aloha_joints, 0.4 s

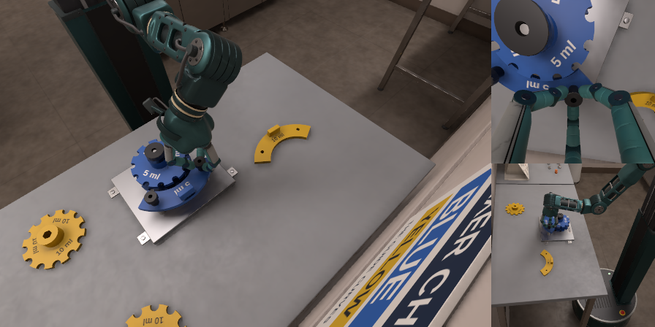R joints 2 26 76 -41 -107 -88, 506 -85 97, 0 0 -100, 26 96 0, 19, tips 0 -17 151, 15 9 152, -16 9 152. Torso joints 825. Base. Camera 811 -195 575, -42 32 -85, 65 76 -3
[0.038, 0.451, 1.329, -0.714, -1.874, -1.531, 0.13, 0.000, -0.017, 0.151, 0.015, 0.009, 0.152, -0.016, 0.009, 0.152, 0.825, 0.000, 0.000, 0.000]

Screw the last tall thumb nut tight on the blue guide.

[0.036, 0.403, 1.417, -0.706, -1.756, -1.741, 0.17, 0.000, -0.021, 0.151, 0.017, 0.010, 0.152, -0.019, 0.011, 0.152, 0.825, 0.000, 0.000, 0.000]
